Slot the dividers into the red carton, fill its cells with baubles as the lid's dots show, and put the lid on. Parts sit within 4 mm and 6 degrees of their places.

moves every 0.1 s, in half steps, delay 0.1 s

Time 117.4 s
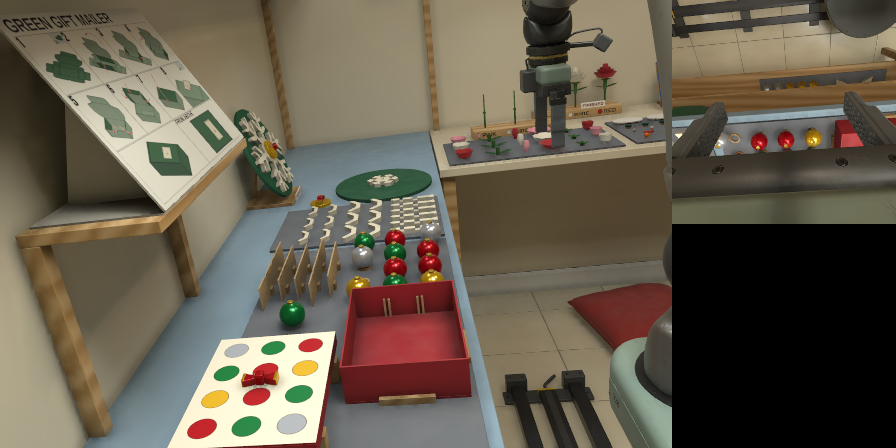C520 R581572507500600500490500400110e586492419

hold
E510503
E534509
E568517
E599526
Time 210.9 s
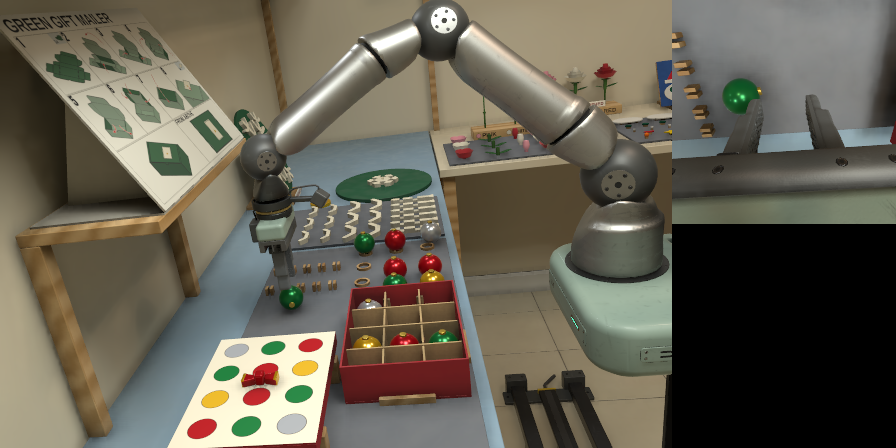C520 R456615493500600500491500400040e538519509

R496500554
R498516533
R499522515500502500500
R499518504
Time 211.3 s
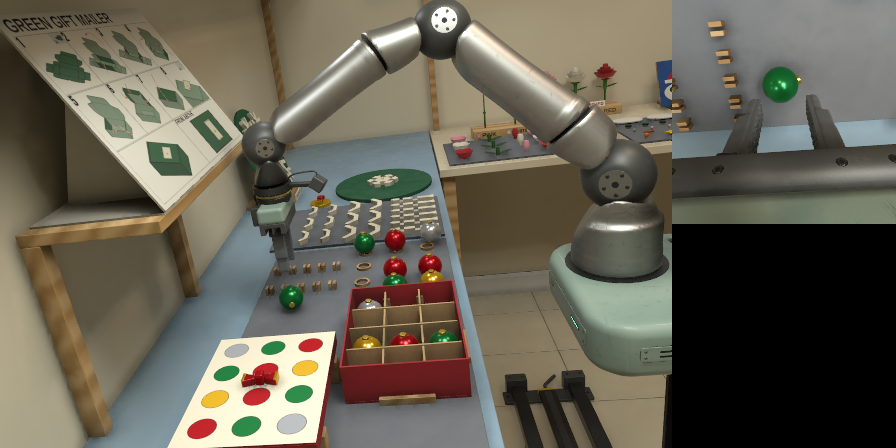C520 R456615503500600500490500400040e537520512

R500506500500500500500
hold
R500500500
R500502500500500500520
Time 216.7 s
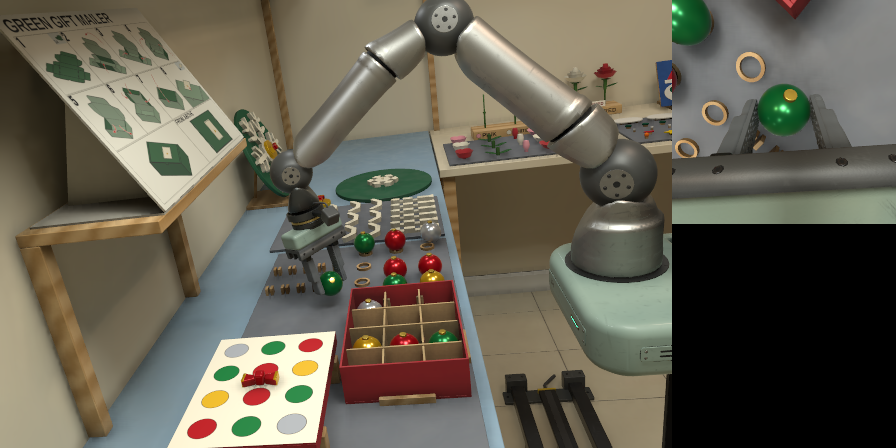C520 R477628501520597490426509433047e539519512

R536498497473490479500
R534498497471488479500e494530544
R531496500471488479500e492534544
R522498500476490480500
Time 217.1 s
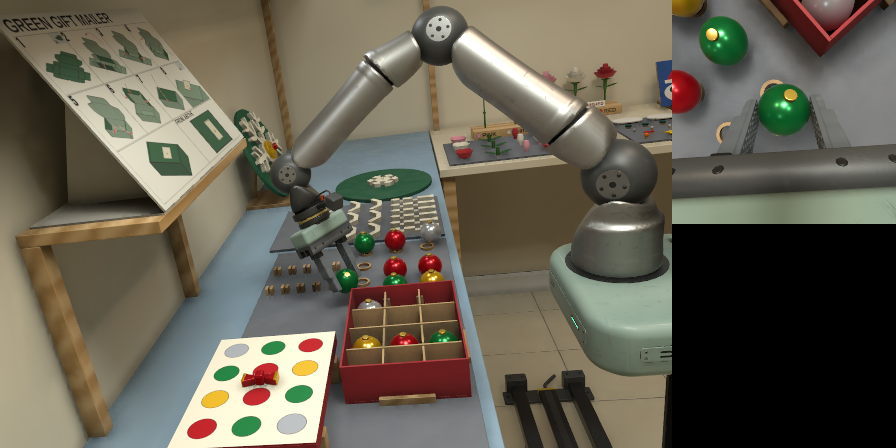C520 R484627501537589473434505425047e538525521

R516500497480492483500
R516510497483494487500
R516520499486494489500
R512524500488496490500
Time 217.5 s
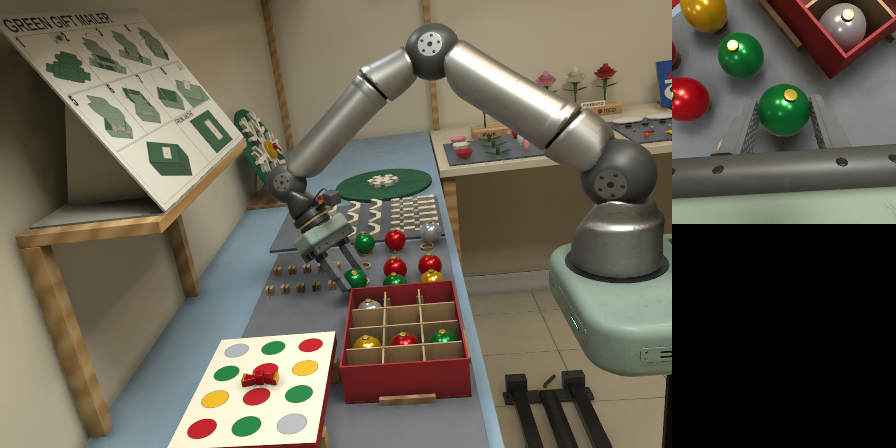C520 R488629500548580464438501421047e535531526

R504522499490496492500
R502514500
R500506500498500498513
R500500500500500500500
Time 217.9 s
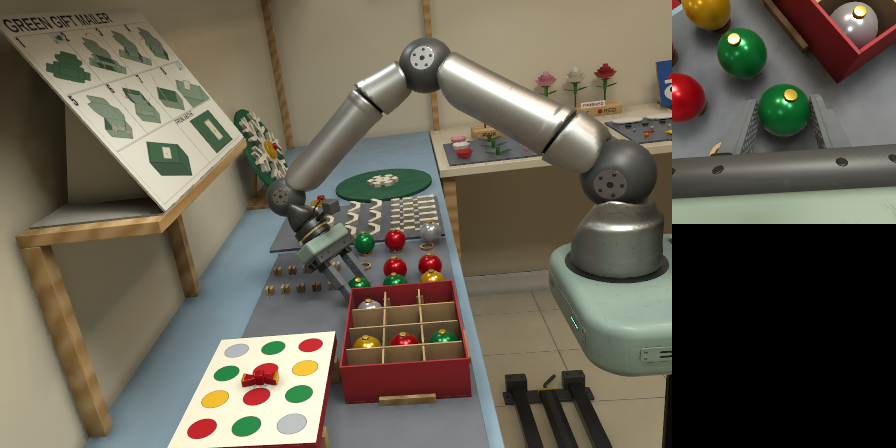C520 R488632500551576461439500420049e532535527

hold
hold
hold
hold
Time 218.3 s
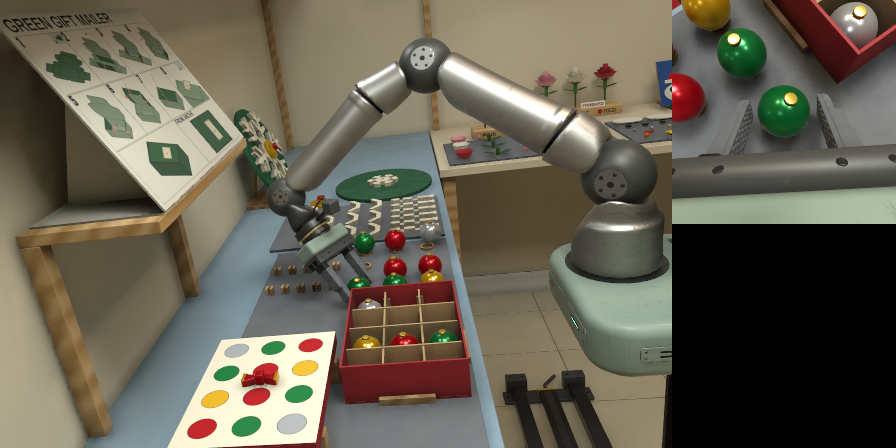C520 R488632500551576461440500420060e532535527

R500500500503496504500
R498496502507492507500
R496492503513488512500
R494490503518482517500
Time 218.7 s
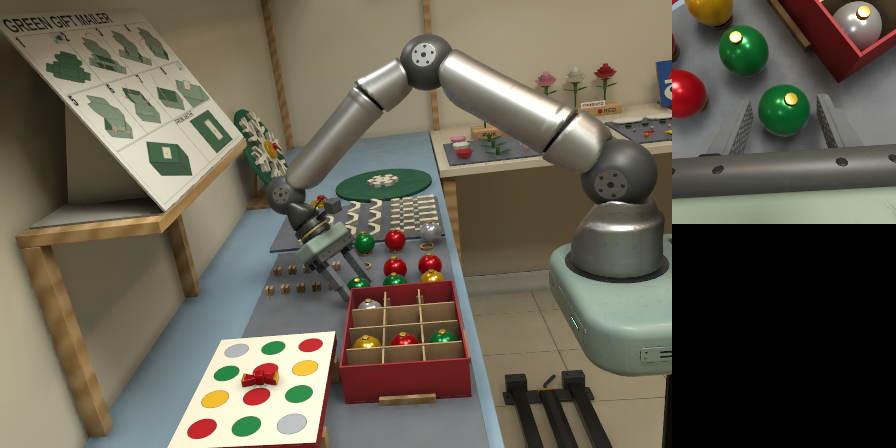C520 R488631501549581468444501417060e533532525

R492488502520480520500
R494486501520478520500
R496484501523478522500
R496484499523478522500
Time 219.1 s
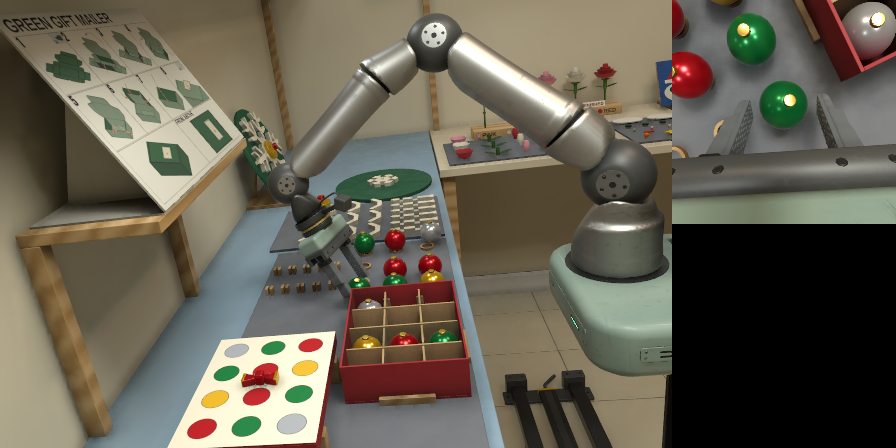C520 R487628501539591489458507410060e537523517

R498484498522478520500
R497484496522478520500
R499482494521476522500
R502484491521476522500e532462467
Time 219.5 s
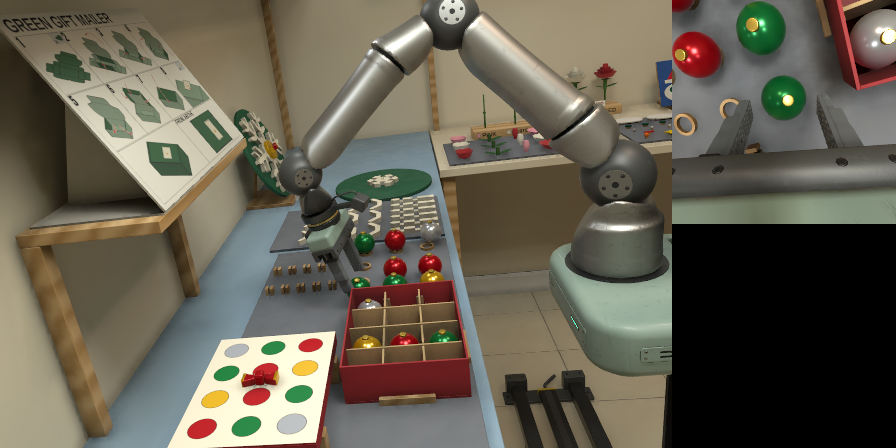C520 R486625500524597510472517406060e543514508

R504484491522478520500
R504486491522478520500
R506486489520478520500
R508486488518480519500
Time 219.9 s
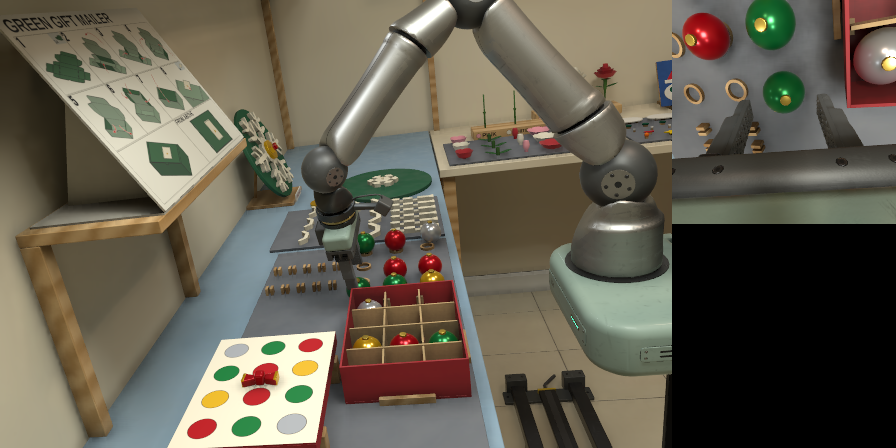C520 R487622498505596528484529406060e550506500

R506490491515486513500
R503494495510492508500
hold
R500500500500498502500
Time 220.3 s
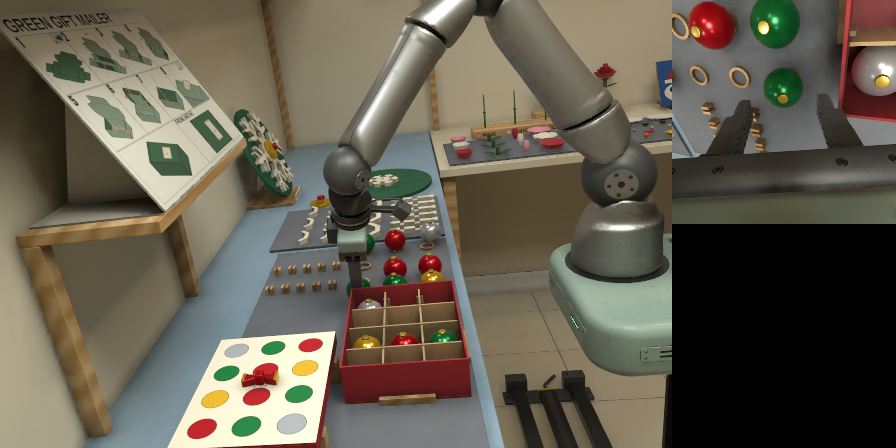C520 R488620497496593536489535407060e554503495

hold
hold
R500504502499500496462
R499510504499502494500
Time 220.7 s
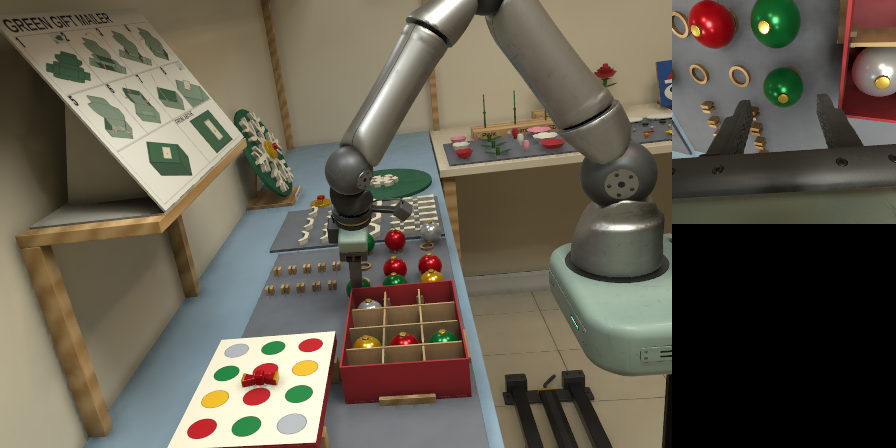C520 R488620497496593535490535407039e553504496

R497516507496502493500
R498520509496502493500
R498520509
R499518506500500498500
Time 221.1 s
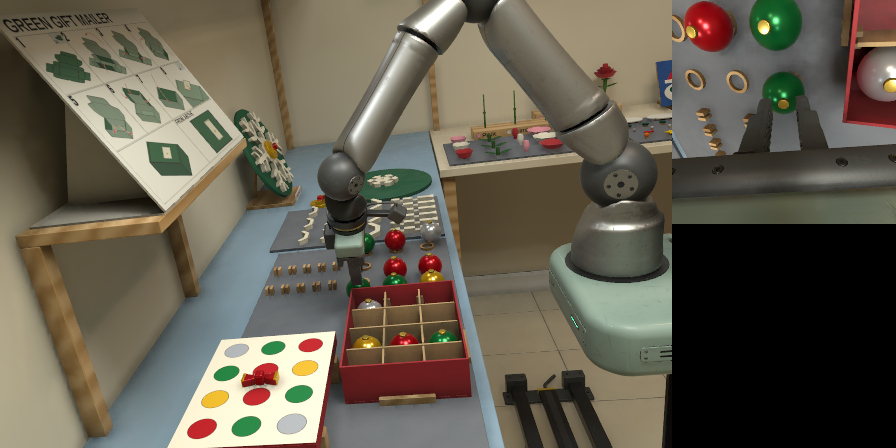C520 R488624498501594534490534406022e549506498

R499510504
hold
R500502502
R500502500500500500486
